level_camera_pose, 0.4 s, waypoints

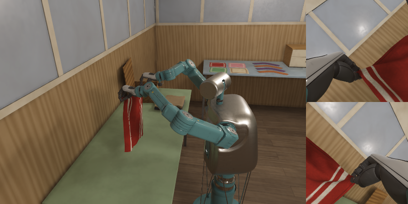R -96 558 1445, -53 81 25, -73 -58 36, 0, tips 16 38 124, 21 50 125, 4 46 125. L -200 558 1226, -53 81 25, 73 59 -35, 0, tips 13 -45 124, 22 -48 125, 7 -50 125. Base. Camera 1040, -1 43 90, 100 3 0
R476639611447581525427442536000t500500500i500500500m500500500 L450640557447581525573559465000t500500500i500500500m500500500 B500500500

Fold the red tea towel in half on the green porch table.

R476639611447581525427442535000t505538479i497476486m502488492 L450639556447581525573559466000t507463479i496524486m498513493 B490421522
